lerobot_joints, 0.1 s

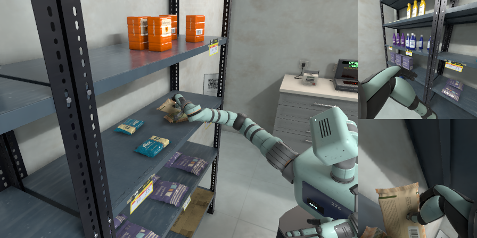R joints 144 129 -107 101 40 -112 109, 370 -755 1136, -2 -84 -54, -4 -54 84, 8, tips 14 23 105, 18 49 107, 4 40 103. L joints 96 84 -31 144 99 -77 140, 432 73 1072, 14 -76 -63, -99 -9 -10, 81, tips 13 10 103, 18 -89 104, 3 -89 105. Torso joints 106. Camera 928 311 1592, -44 -79 -42, -88 48 0
{"right_j1.pos": 143.7, "right_j2.pos": 128.6, "right_j3.pos": -107.1, "right_j4.pos": 100.9, "right_j5.pos": 39.5, "right_j6.pos": -112.2, "right_j7.pos": 108.9, "right_grip.pos": 10, "right_thumb_x.pos": 14.0, "right_thumb_y.pos": 23.3, "right_thumb_z.pos": 105.3, "right_index_x.pos": 17.6, "right_index_y.pos": 48.8, "right_index_z.pos": 106.6, "right_middle_x.pos": 3.6, "right_middle_y.pos": 39.9, "right_middle_z.pos": 103.3, "left_j1.pos": 96.1, "left_j2.pos": 83.7, "left_j3.pos": -31.2, "left_j4.pos": 144.1, "left_j5.pos": 98.8, "left_j6.pos": -77.3, "left_j7.pos": 139.7, "left_grip.pos": 100, "left_thumb_x.pos": 12.7, "left_thumb_y.pos": 10.3, "left_thumb_z.pos": 103.3, "left_index_x.pos": 17.8, "left_index_y.pos": -89.0, "left_index_z.pos": 104.3, "left_middle_x.pos": 3.4, "left_middle_y.pos": -89.5, "left_middle_z.pos": 105.3, "t1.pos": 105.9}

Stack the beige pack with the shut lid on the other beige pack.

{"right_j1.pos": 143.8, "right_j2.pos": 128.4, "right_j3.pos": -106.9, "right_j4.pos": 101.2, "right_j5.pos": 40.1, "right_j6.pos": -114.1, "right_j7.pos": 108.9, "right_grip.pos": 0, "right_thumb_x.pos": 13.8, "right_thumb_y.pos": 36.7, "right_thumb_z.pos": 102.4, "right_index_x.pos": 16.7, "right_index_y.pos": 38.9, "right_index_z.pos": 102.8, "right_middle_x.pos": 3.6, "right_middle_y.pos": 41.0, "right_middle_z.pos": 104.2, "left_j1.pos": 96.1, "left_j2.pos": 83.8, "left_j3.pos": -31.2, "left_j4.pos": 144.1, "left_j5.pos": 98.8, "left_j6.pos": -77.2, "left_j7.pos": 139.7, "left_grip.pos": 100, "left_thumb_x.pos": 12.7, "left_thumb_y.pos": 10.2, "left_thumb_z.pos": 103.3, "left_index_x.pos": 17.8, "left_index_y.pos": -89.0, "left_index_z.pos": 104.3, "left_middle_x.pos": 3.4, "left_middle_y.pos": -89.4, "left_middle_z.pos": 105.3, "t1.pos": 106.0}
